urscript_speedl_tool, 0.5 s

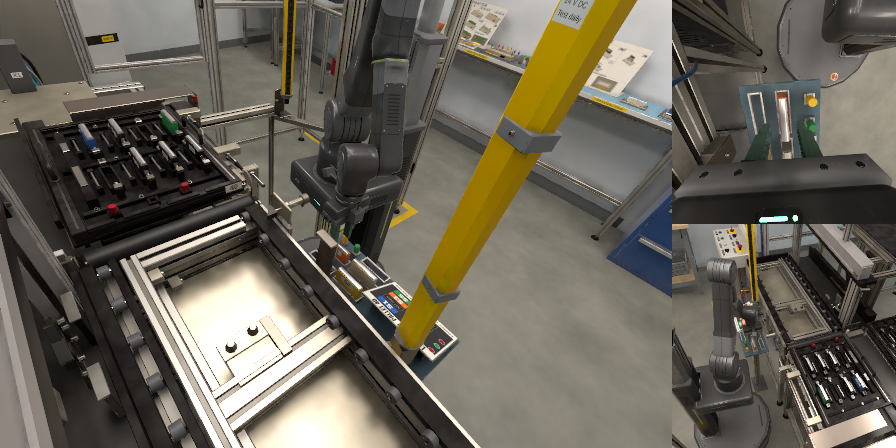R 94 600 619, 0 100 0, 76 0 65, 36. Base. Camera 686, 9 67 74, 99 -13 0

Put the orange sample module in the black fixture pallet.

speedl(in_tool([0.000, 0.002, 0.045, 0.00, 0.00, 0.00]), a=5)
rq_move(172)
set_base([0.000, 0.000, 0.000])
